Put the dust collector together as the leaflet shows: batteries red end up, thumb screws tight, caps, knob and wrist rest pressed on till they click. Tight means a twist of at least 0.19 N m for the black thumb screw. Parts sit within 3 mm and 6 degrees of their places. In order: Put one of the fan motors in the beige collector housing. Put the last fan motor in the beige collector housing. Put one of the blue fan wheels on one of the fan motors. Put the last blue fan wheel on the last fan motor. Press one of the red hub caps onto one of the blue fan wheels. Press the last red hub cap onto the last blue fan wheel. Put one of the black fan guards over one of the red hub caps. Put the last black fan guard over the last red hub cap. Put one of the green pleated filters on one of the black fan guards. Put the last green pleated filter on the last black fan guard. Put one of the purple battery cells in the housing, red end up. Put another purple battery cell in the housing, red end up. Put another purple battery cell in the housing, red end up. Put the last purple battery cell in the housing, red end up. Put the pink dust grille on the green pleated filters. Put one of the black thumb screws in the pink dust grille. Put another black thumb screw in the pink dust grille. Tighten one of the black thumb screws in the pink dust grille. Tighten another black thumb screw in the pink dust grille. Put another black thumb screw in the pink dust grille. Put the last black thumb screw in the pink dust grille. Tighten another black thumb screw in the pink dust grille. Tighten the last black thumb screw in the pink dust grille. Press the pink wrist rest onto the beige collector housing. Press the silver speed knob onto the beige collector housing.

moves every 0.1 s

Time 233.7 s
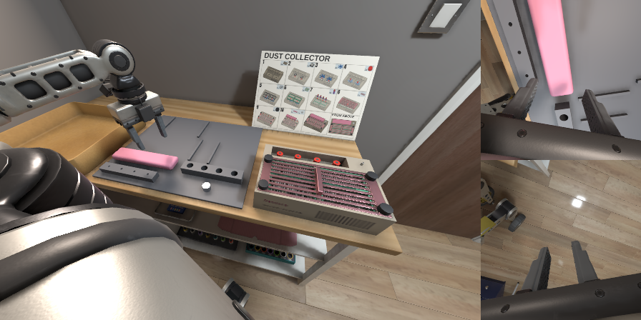C543 R627544248500600500591500542031e613507181 L430575350501600500553500585064e387529295 E537544

R534484470500446500500 L456503507500466501500
R533484470500446499500 L469501506500476500500
R533485470500447499500 L484501503500487500500
R531485471499449499500e498500494 L494500501500496501503
R526488476499457500500e498497497
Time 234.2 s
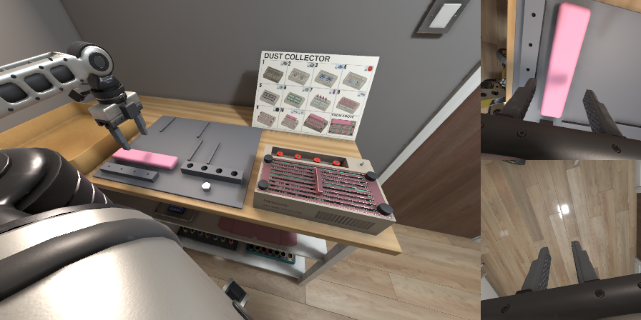C543 R644536232500600501519499598031e612511175 L418575352500600500525500597067e385529289 E537544

R520490482499467500500
R512495490499481499500 L501500500
R504498497500493499500
hold
R500500500500500500500
hold
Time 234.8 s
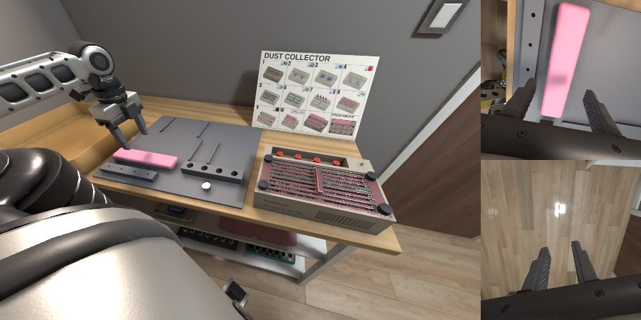C543 R648534228500600500496500600031e612510174 L419575352500600500525500597067e385529289 E537544

L500502500
L499512500500499500500
L498525499
L498535499500499500500
L499539500
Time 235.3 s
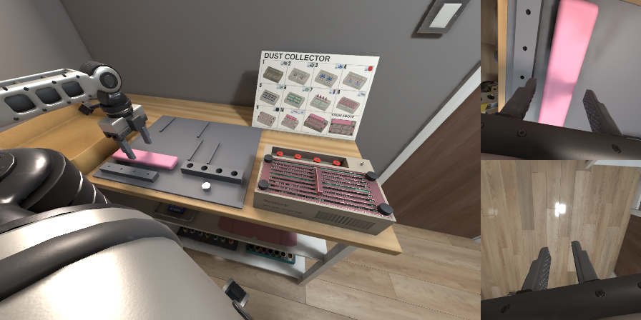C543 R648534228500600500496500600031e612510174 L418587352500600500524500597067e384529288 E537544

L499532500
L500522500e500503502
L500511500
hold
hold
hold
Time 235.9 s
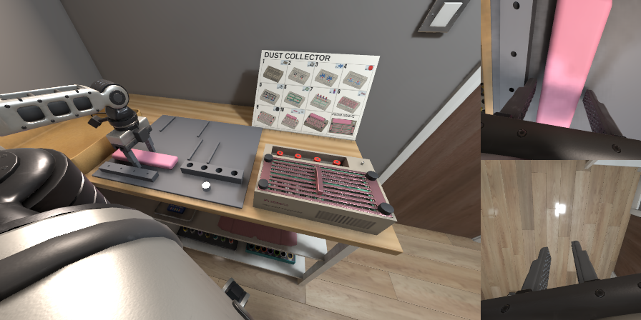C543 R648534228500600500496500600031e612510174 L418594352500600500524500597067e385529289 E537544

L500500500500500500474
hold
hold
hold
L501495500
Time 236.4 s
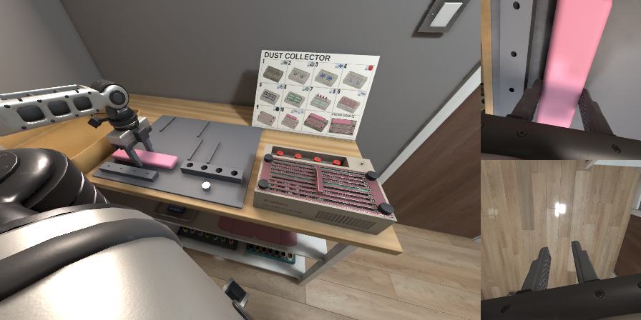C543 R648534229500600500496500600031e612510174 L418594352500600500524500597051e385529289 E537544

L503484499
L513474499
L529471497
L544474496
L554480495
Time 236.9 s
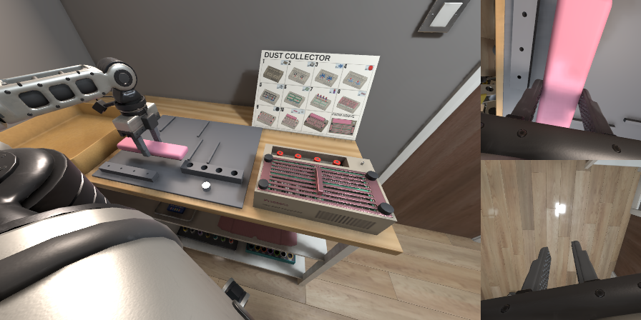C543 R648534228500600500496500600031e612510174 L432581350500600501524500597051e386528293 E537544

L558486495
L559488495
L559488494
L559487494
L559488495e534498541
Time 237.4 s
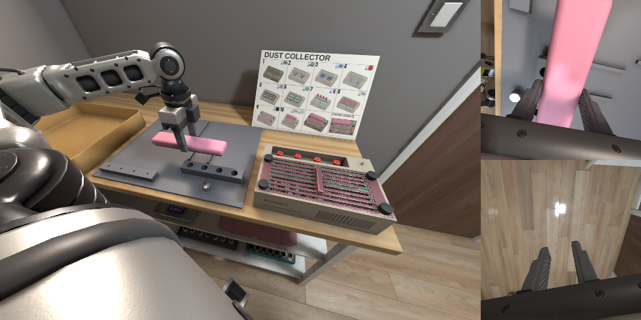C543 R648534229500600500496500600031e612510174 L463575347499600500524500597051e398529313 E537544

Re500499499 L560488495e539494540
R500500500 L560489495500501499500
L559490495
L559492494
L560494494
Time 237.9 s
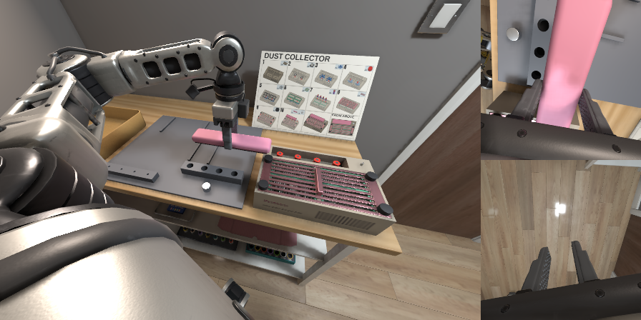C543 R648534229500600500496500600031e612510174 L495570345500600500525500597051e422526332 E537544

L560496494e554493521
L560498495
L560500495
L561502494
L560502494
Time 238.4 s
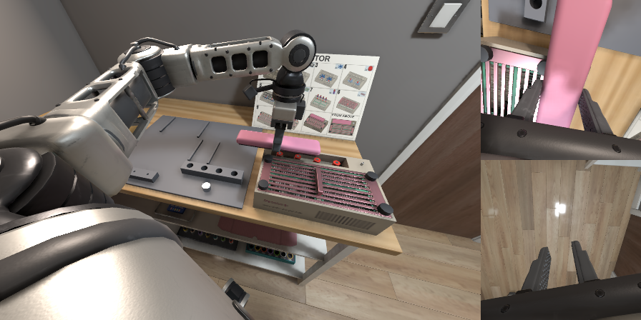C543 R648534229500600500496500600031e612510174 L527570341499600500525500597051e453524340 E537544

L559502495
L552502496e551496493
L540502497
L525501498
L511500500
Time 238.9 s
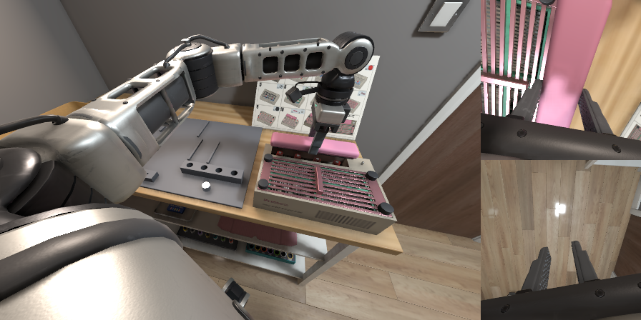C543 R648533229500600500496500600031e612510175 L548570339500600500525500597051e476523338 E537544

hold
hold
hold
L500507500
L499513500
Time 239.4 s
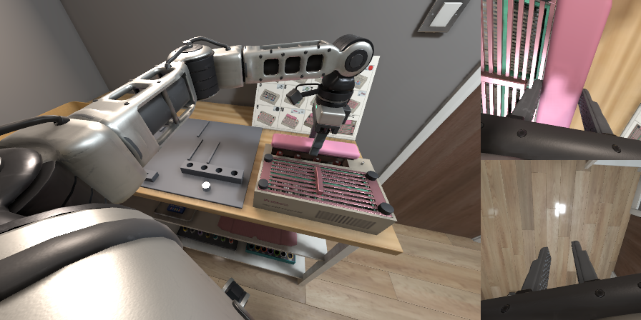C543 R648533229500600500496500600031e612510175 L549572339500600500525500597051e477523337 E537544

L499513500
L499510500
L500508500
L500508500
L500509500
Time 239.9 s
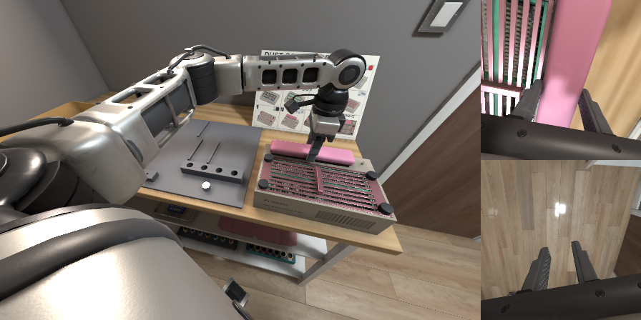C543 R648533229500600500496500600031e612510175 L548577339500600500525500597051e476526338 E537544

L500510500
L500511500
L500515500
L500516500
L500514500
L500508500
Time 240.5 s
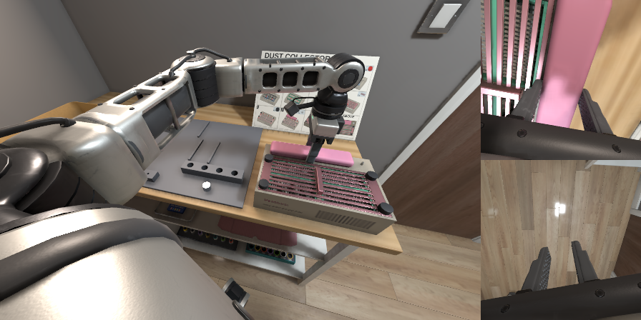C543 R648533229500600500496500600031e612510175 L549578340500600500525500597051e477527338 E537544

L500501500
L500500500
hold
hold
hold
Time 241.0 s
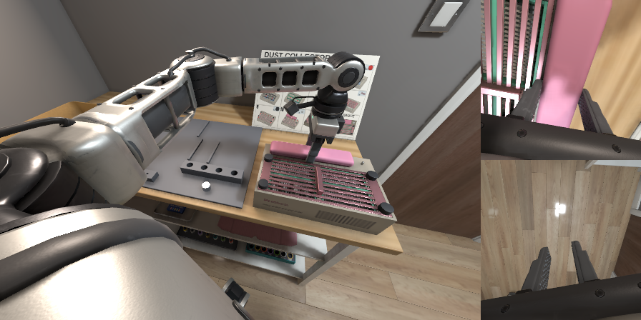C543 R648533229500600500496500600031e612510175 L548578339500600500525500597051e476527338 E537544

L500500500500500500511
hold
hold
hold
L500498500
L500488500
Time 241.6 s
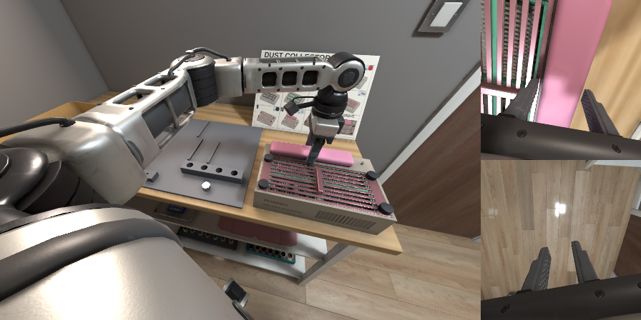C543 R648533229500600500496500600031e612510175 L548578339500600500525500597062e476527338 E537544

L499478500e498488500
L492477498e492485501
L482482496500500500495e483491504
L467492493e466499507
L455497490499500500493e456500507
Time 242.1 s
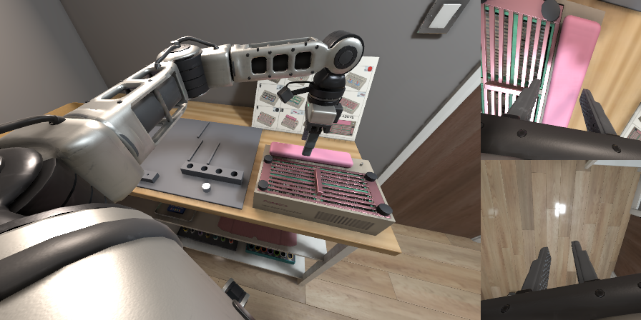C543 R648535229500600500496500600031e612510174 L541570338500600500525499597057e469524339 E537544

L446504488e446504505
L444505487500500500495e444505501
L443505486e443505497
L442507486499499501496e445506492
L443509487499499501500e444504487
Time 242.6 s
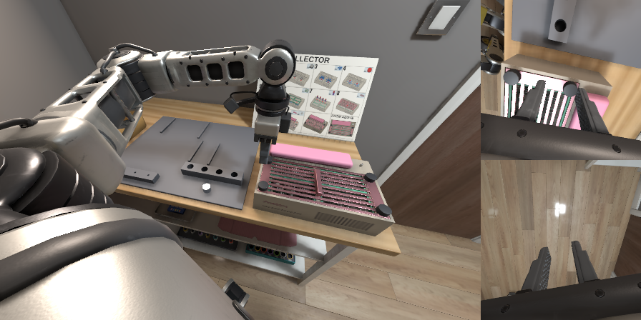C543 R648535229500600500496500600031e612510174 L511572331501600500524499597044e440526339 E537544

L443512487499500501496
L444514487
L445519487500500500496
L449523488
L454526489
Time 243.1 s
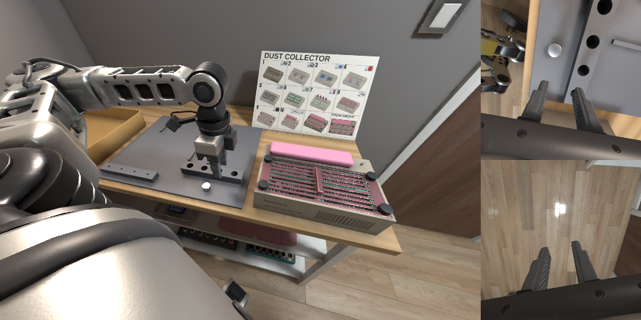C543 R648534229500600500496500600031e612510174 L483580324501600501524499597036e410529325 E537544

L468527493499500501500
L483525497
L494516499
hold
hold
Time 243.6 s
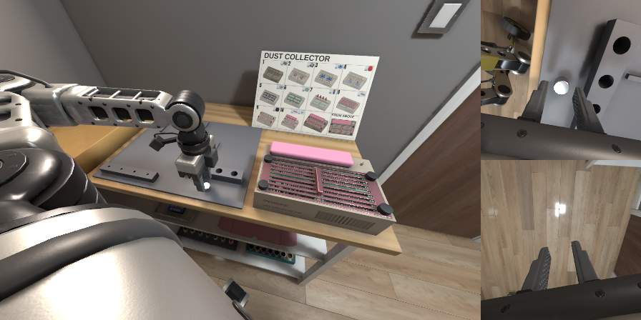C543 R648534229500600500496500600031e612510174 L473590322500600500524500597036e401530317 E537544

hold
L501506500
L501512501
L500514501
L500512500500500500493
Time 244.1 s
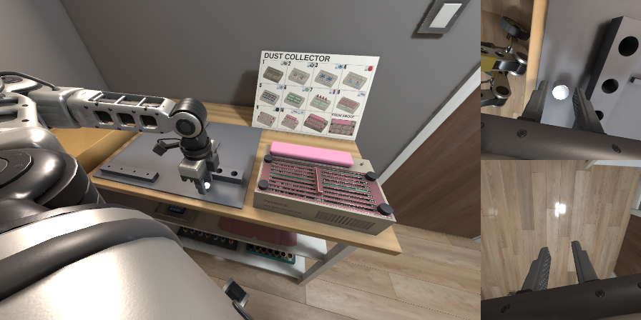C543 R648534229500600500496500600031e612510174 L474595323500600500524500597036e402531318 E537544

hold
L500502500
L500500500
hold
hold
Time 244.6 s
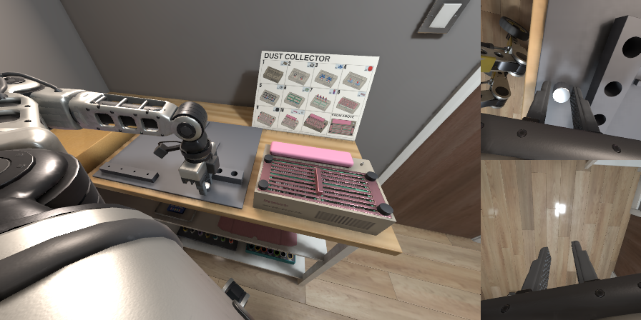C543 R648534229500600500496500600031e612510174 L474596322500600500524500597029e402531318 E537544

L500500500500500500483
hold
L501498500
L504488501
L511477502500499500500
